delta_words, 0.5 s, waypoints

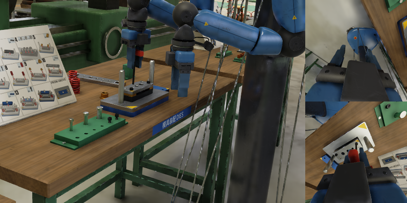R -40 362 1548, 0 100 0, -76 0 -65, 22. L 105 375 1317, 0 100 0, -23 0 97, 65. Base. Camera 529, 2 30 95, 100 -7 0

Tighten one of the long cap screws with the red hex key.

R down 7 near 2 tipaway 0 close 22 L right 0 B500500500
